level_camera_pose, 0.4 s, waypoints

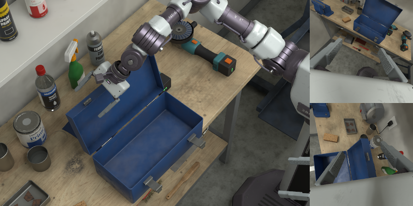R -253 1339 958, -67 71 -22, -66 -44 61, 104. L 344 1320 661, -79 52 33, 39 1 92, 104. Camera 1722, -3 82 58, 100 3 0
R437835490433571478434456561104 L586830415421552533539501592104

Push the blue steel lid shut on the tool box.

R432849494433571478434456561104
